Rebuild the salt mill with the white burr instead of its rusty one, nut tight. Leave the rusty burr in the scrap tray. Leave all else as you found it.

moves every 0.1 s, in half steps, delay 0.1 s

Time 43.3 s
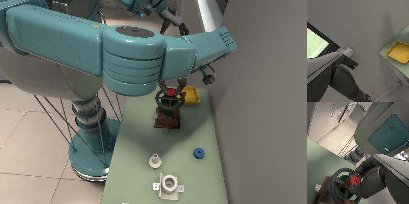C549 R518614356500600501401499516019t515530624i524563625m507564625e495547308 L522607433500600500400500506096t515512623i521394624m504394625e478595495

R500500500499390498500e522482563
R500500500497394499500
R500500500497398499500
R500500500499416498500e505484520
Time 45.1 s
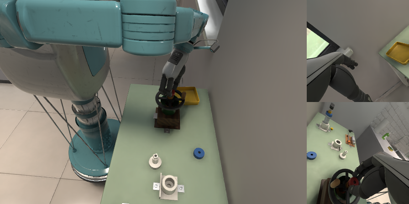C549 R518612356500600500438500422024t515527624i524565625m507567626e499541321 L522607433500600500400500506096t515512623i521394624m504394625e478595495

Rt500497500i500504500m500503500
Rt500497500m500503500
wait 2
R500498500500502500500t500498500i500502501m500502500
R500490500500508500500t500498500
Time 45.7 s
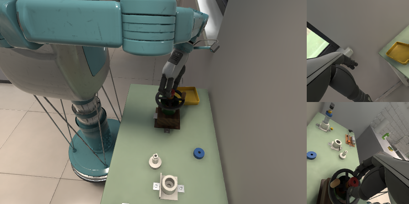C549 R518612356500600500438500422030t515524624i524569625m507570626e499541321 L522607433500600500400500506096t515512623i521394624m504394625e478595495

R500484500500522500500
R500484500500552500500e497496490
R500490500500580500500e494500481
R501494497500598500500e490508466
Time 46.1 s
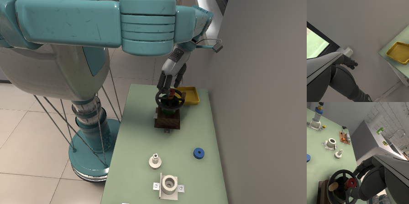C549 R518610356500600500419500441034t515523624i524571626m507572626e499541319 L522607433500600500400500506096t515512623i521394624m504394625e478595495

R499498498500604500500
R500500500501606502500e482512444
R500500500501606502500
R502500499500606500500e465498425
